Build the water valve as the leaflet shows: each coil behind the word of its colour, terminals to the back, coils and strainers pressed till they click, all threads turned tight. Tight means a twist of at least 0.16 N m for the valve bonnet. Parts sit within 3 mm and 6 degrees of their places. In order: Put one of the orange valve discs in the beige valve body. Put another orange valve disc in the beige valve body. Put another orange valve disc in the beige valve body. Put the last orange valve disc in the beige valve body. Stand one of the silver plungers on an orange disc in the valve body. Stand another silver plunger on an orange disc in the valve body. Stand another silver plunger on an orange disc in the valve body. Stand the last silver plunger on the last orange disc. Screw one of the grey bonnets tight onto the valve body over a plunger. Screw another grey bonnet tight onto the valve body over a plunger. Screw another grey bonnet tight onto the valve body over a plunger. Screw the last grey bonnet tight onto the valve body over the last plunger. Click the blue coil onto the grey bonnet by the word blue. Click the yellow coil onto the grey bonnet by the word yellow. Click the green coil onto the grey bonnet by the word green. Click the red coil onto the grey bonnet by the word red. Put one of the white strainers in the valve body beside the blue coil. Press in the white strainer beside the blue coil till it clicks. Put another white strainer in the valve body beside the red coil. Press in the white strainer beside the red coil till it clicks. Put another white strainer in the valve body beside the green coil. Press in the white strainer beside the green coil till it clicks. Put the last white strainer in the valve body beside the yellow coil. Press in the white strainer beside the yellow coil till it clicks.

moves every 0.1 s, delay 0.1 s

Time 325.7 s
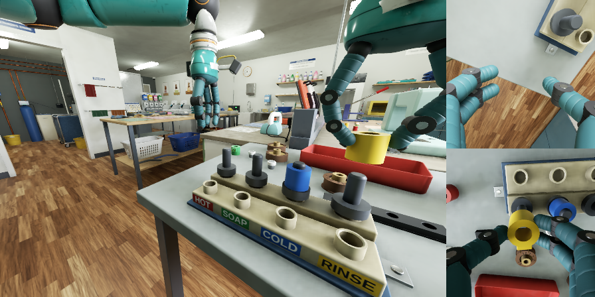C516 R542508292500600500419500559027t500479645i512522646m488522647e571433225 L491509347500600499479499402049t500534646i512467647m488468646e416454330

L526523554501480500500e539514513
Ri500492497m500495499 L526522554501480500500
L525521552501480500500
L524521549501479500500
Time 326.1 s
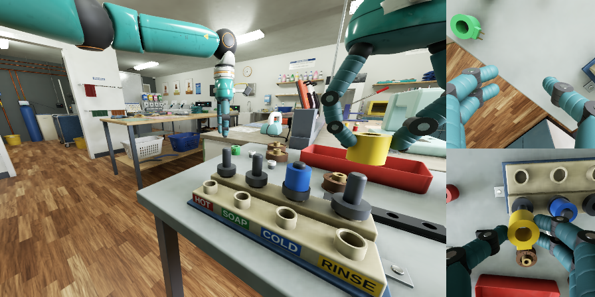C516 R542508291500600500419500559026t500479645i512522646m488522647e571433225 L502519370500600499509499400049t500534646i512467647m488468646e433461336

L520517541501480500500
L517513532502481499500
L512508523502483499500
L507505515501487500500
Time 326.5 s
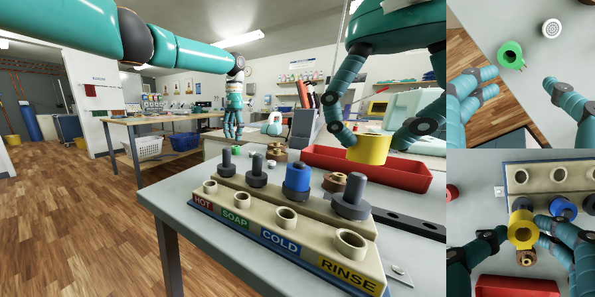C516 R542508292500600500419500559026t500479645i512522646m488522647e571433225 L510526386500600499538499407049t500534646i512467647m488468646e452468337

L503503507501493500500
hold
hold
L500499500500500500500
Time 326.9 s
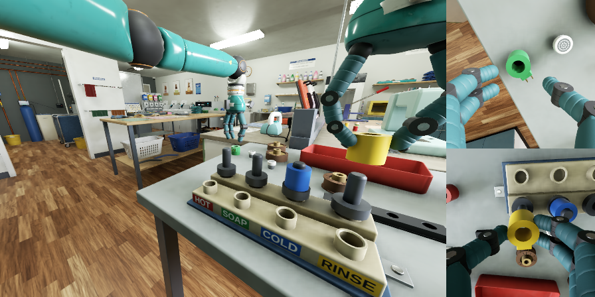C516 R542508292500600500419500559026t500479645i512522646m488522647e571433225 L512527388500600500546500411049t500534646i512467647m488468646e458469336

hold
L501500500
R500501500t500511496i500491497m500493498
R500504501500502500500t500519492i500485495m500487496
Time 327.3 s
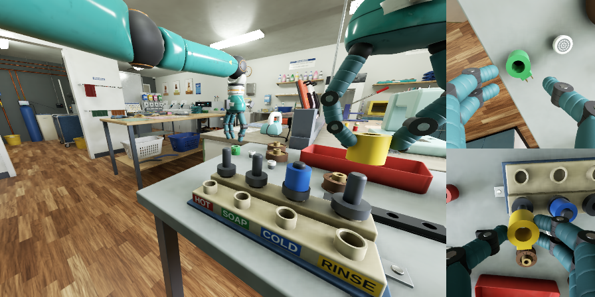C516 R542508292500600500419500559026t500479645i512522646m488522647e571433225 L512527388500600500546500411049t500534646i512467647m488468646e458469336

R500507502500504500500t500526487i500479492m500481493
R501507501t500525488m500480493e498500501
R501506500t500525488i500478492
R500505500
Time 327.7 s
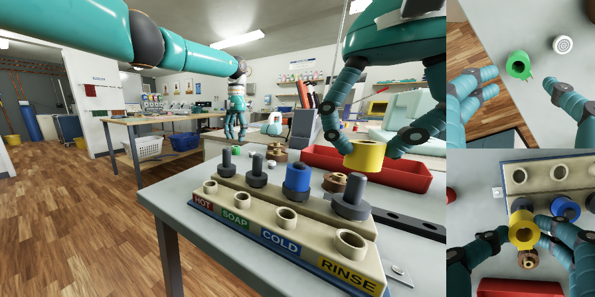C516 R543511292500600500421500562024t500481644i512522646m488522647e570434225 L512527388500600500546500411049t500534646i512467647m488468646e458469336

R500507500
R500506500
R500505500
R500505500
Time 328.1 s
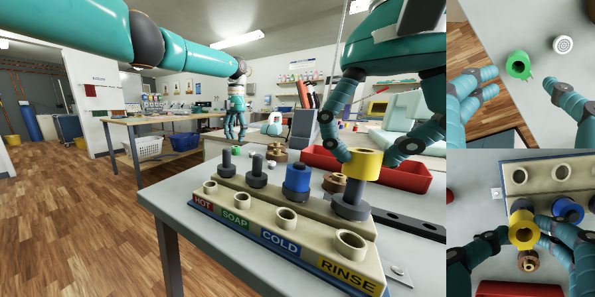C516 R543513292500600500421500562024t500481644i512522646m488522647e571435226 L512527388500600500546500411049t500534646i512467647m488468646e458469336

R500507499
R500509499
R500509499
R500509499
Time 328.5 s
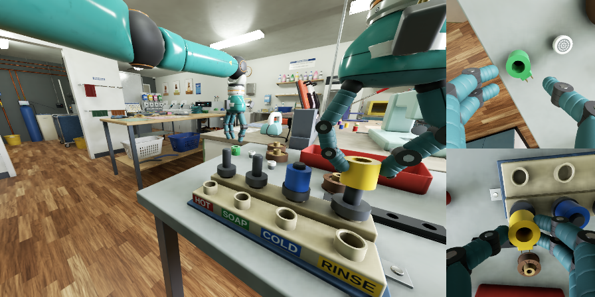C516 R543517292500600500421500562024t500481644i512522646m488522647e571436226 L512527388500600500546500411049t500534646i512467647m488468646e458469336

R500509499
R500509500
R500507500
R500505500
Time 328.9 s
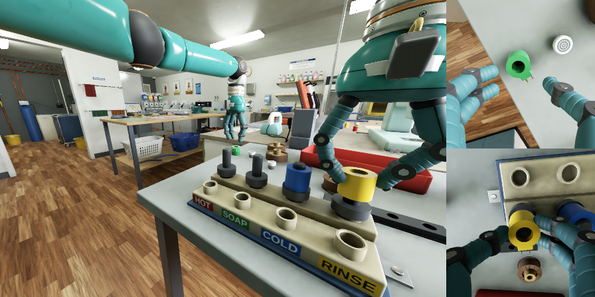C516 R543520292500600500421500562024t500481644i512522646m488522647e572438227 L512527388500600500546500411049t500534646i512467647m488468646e458469336

R500504499
R500505500
R500506500e498499502
R500507500e498499502
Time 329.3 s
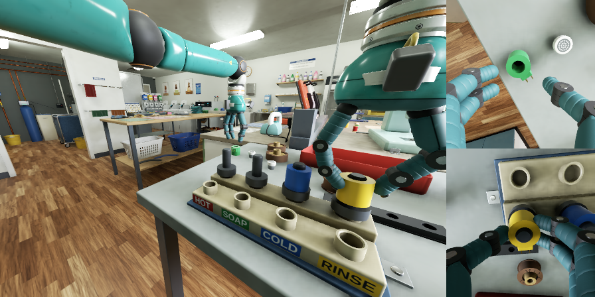C516 R543522292500600500421500562024t500481644i512522646m488522647e572440227 L512527388500600500546500411049t500534646i512467647m488468646e458469336

R499507499e500502502
R500510499
R500512500
R500513499t500524490i500479493m500479493
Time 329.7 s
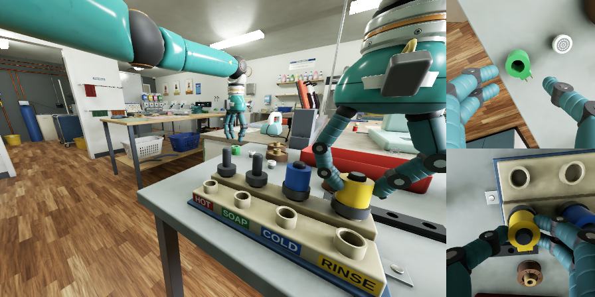C516 R543523292500600501421499562024t500480644i512521646m488522646e572439228 L512527388500600500546500411049t500534646i512467647m488468646e458469337

R500514499
R500514499
hold
hold
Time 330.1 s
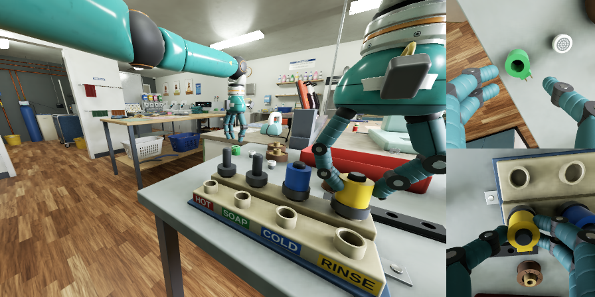C516 R543523292500600501422499562024t500480644i512521645m488521646e572439228 L512527388500600500546500411049t500534646i512467647m488468646e458469337

hold
R500507499 L502504503
R500501499t500519492i500485495m500485495 L503510504
R500501500t500507498i500495499m500495499 L503515504500502500500
R500501499t500499500i500501500m500501500 L502515503
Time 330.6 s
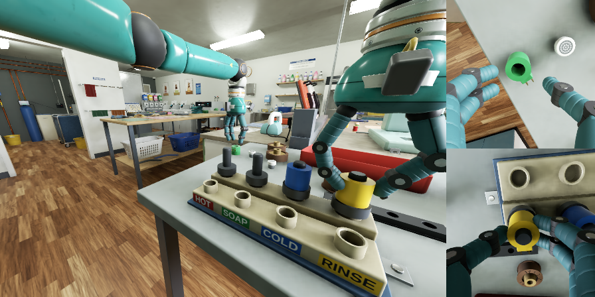C516 R543523292500600500421499562024t500480644i512521645m488521646e572439228 L512529389500600500546500411049t500534646i512467647m488468646e459470337

R500497499t500498500i500502500m500502500 L501515501500502500500
R500493500t500497500i500503500m500503500 L501513500t500496500i500505500m500503501
R500486500t500497500i500503500m500503500 L501509500t500497499i500503499m500501500
R501480499i500502500m500502500 L500507499t500493499i500505499m500504500
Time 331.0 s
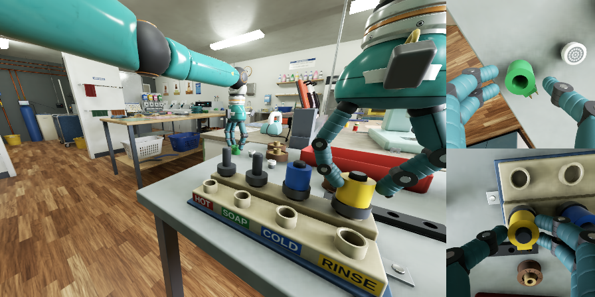C516 R542522292500600500421500562029t500477644i512523646m488524646e572438228 L513535390500600500544500410049t500534646i512467647m488468646e461473336

R506479494t500498500i500502500m500502500e502486489 Lt500498500i500501500m500501500
R512481486t500497500i500502500 Lt500496500i500503500m500503500
R522486475t500497501 Lt500501500i500500501m500501500
R531492466i500502501
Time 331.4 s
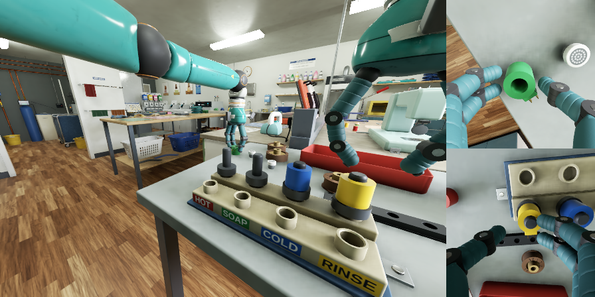C516 R545512289500600500421500562035t500474644i512526646m488527646e573433223 L513537390500600500544500410040t500529645i512471646m488471646e461474336

R537496460t500498501m500501501e528491458 Li500499500
R538499457m500501500e525492455
R539501456e525497452
R539500456e522500451
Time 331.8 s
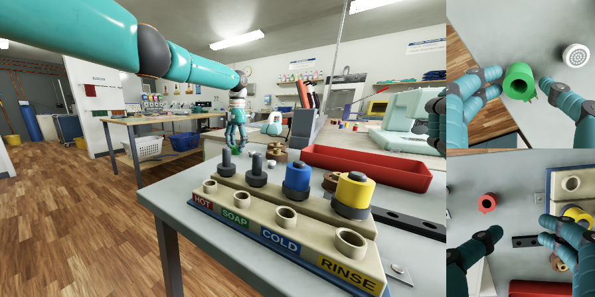C516 R560510272500600500421500562040t500471645i512528647m488528647e585429205 L513537390500600500544500410041t500530645i512471647m488471646e461474336

R540502455e519502451
R540501456e516504450
R540501456e513506450
R540500456e509507450
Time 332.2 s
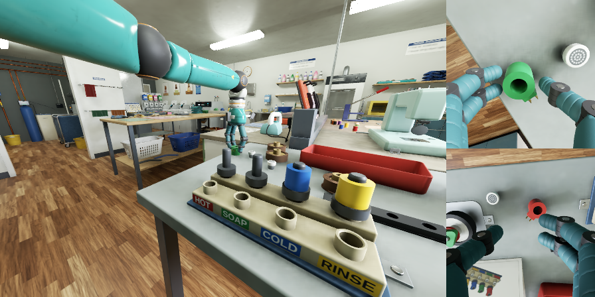C516 R577510253500600500421499562040t500471646i512528647m488528646e593430183 L513538389500600500544500410041t500530645i512471647m488471646e461475336

R540500456e505507450
R539500456e501507453
R537501457
R535500460
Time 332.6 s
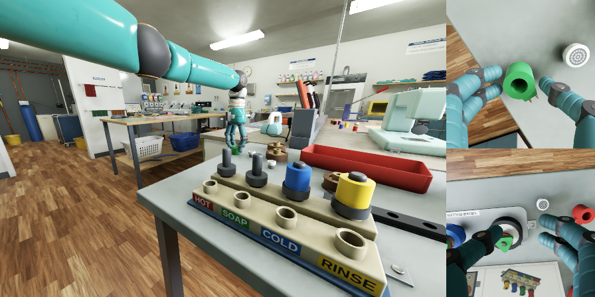C516 R594510233499600500421499562040t500471646i512528647m488528646e595433161 L513537390500600500544500410041t500530645i512471647m488471646e461474336

R530501467499501499500
R524500474
R516500482
R510500489
